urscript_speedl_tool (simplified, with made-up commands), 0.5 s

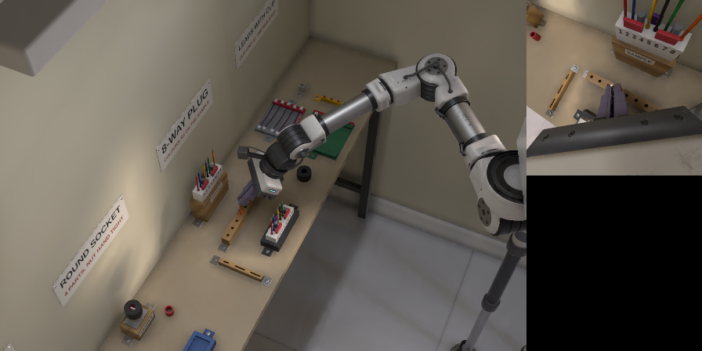R -96 1449 1066, -57 81 -13, -22 0 98, 3. Camera 1534, -3 79 62, 100 3 0

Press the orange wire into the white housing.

speedl(in_tool([-0.059, -0.004, -0.152, -0.24, 0.00, 0.35]), a=5)
rq_move(255)
